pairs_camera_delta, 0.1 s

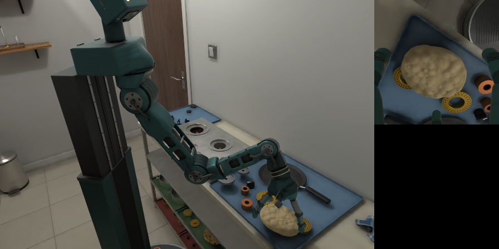R 325 309 885, 7 89 46, -55 -35 76, 148, tips 0 -86 152, 74 43 152, -74 43 151. Base. Camera 789, -7 -89 -46

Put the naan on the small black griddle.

position x=+0 y=+0 z=+0 grip=-1 index index_x=+0 index_y=+0 index_z=+0 middle middle_x=+0 middle_y=+0 middle_z=+0 | base forward=+8 left=+0 turn_left=+0.7
